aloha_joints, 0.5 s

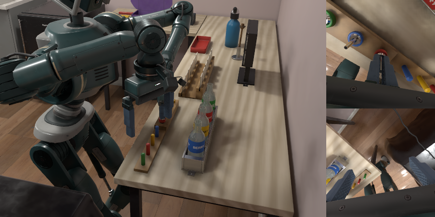R joints 148 64 -126 95 -66 106 -123, 403 -388 344, 0 0 -100, -50 -86 0, 110. L joints 107 31 -122 131 -95 63 -58, 304 106 65, 1 0 -100, 41 -91 0, 6. Torso joints 387. Base. Camera 604 -1051 773, -22 84 -49, 97 26 2
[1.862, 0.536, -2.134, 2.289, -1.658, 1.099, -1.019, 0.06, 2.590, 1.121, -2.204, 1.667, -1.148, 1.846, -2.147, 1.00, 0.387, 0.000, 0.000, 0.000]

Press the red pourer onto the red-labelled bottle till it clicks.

[2.012, 0.608, -1.979, 2.202, -1.362, 1.247, -1.237, 0.00, 2.590, 1.120, -2.203, 1.666, -1.148, 1.846, -2.147, 1.00, 0.387, 0.000, 0.000, 0.000]
